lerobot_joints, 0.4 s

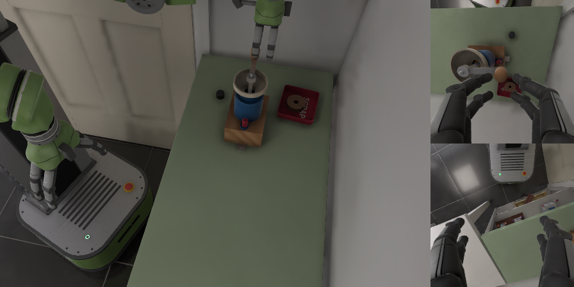R joints -17 -45 86 78 105 165 32, 374 -108 236, 0 0 -100, 0 100 0, 126, tips 18 -74 147, 18 74 147, -18 74 147, -18 -74 147. L joints 30 20 42 52 121 155 18, 539 430 236, 4 -11 -99, -35 93 -12, 34, tips 19 25 147, 18 -25 147, -18 -24 146, -18 24 146. Torso joints 760. Base. Camera 824 -256 918, -29 45 -84, 85 53 0
{"right_j1.pos": -16.9, "right_j2.pos": -44.9, "right_j3.pos": 85.8, "right_j4.pos": 77.7, "right_j5.pos": 104.8, "right_j6.pos": 164.9, "right_j7.pos": 31.8, "right_grip.pos": 100, "right_thumb_x.pos": 18.4, "right_thumb_y.pos": -73.8, "right_thumb_z.pos": 146.7, "right_index_x.pos": 18.4, "right_index_y.pos": 73.6, "right_index_z.pos": 146.7, "right_middle_x.pos": -18.4, "right_middle_y.pos": 73.6, "right_middle_z.pos": 146.7, "right_ring_x.pos": -18.4, "right_ring_y.pos": -73.6, "right_ring_z.pos": 146.7, "left_j1.pos": 30.1, "left_j2.pos": 20.1, "left_j3.pos": 42.4, "left_j4.pos": 52.0, "left_j5.pos": 121.4, "left_j6.pos": 154.8, "left_j7.pos": 17.8, "left_grip.pos": 27, "left_thumb_x.pos": 18.7, "left_thumb_y.pos": 24.7, "left_thumb_z.pos": 147.0, "left_index_x.pos": 18.4, "left_index_y.pos": -25.0, "left_index_z.pos": 146.6, "left_middle_x.pos": -18.4, "left_middle_y.pos": -24.0, "left_middle_z.pos": 146.2, "left_ring_x.pos": -18.4, "left_ring_y.pos": 23.7, "left_ring_z.pos": 146.3, "t1.pos": 760.4, "forward.pos": 0.0, "left.pos": 0.0, "turn_left.pos": 0.0}

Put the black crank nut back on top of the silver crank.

{"right_j1.pos": -17.0, "right_j2.pos": -45.0, "right_j3.pos": 85.8, "right_j4.pos": 77.8, "right_j5.pos": 104.8, "right_j6.pos": 164.9, "right_j7.pos": 31.8, "right_grip.pos": 100, "right_thumb_x.pos": 18.4, "right_thumb_y.pos": -73.8, "right_thumb_z.pos": 146.7, "right_index_x.pos": 18.4, "right_index_y.pos": 73.6, "right_index_z.pos": 146.7, "right_middle_x.pos": -18.4, "right_middle_y.pos": 73.6, "right_middle_z.pos": 146.7, "right_ring_x.pos": -18.4, "right_ring_y.pos": -73.6, "right_ring_z.pos": 146.7, "left_j1.pos": 30.8, "left_j2.pos": 10.8, "left_j3.pos": 57.2, "left_j4.pos": 51.5, "left_j5.pos": 109.6, "left_j6.pos": 165.7, "left_j7.pos": 28.6, "left_grip.pos": 29, "left_thumb_x.pos": 18.7, "left_thumb_y.pos": 25.6, "left_thumb_z.pos": 146.9, "left_index_x.pos": 18.4, "left_index_y.pos": -26.5, "left_index_z.pos": 146.9, "left_middle_x.pos": -18.4, "left_middle_y.pos": -25.0, "left_middle_z.pos": 146.3, "left_ring_x.pos": -18.4, "left_ring_y.pos": 26.4, "left_ring_z.pos": 146.3, "t1.pos": 760.4, "forward.pos": 0.0, "left.pos": 0.0, "turn_left.pos": 0.0}
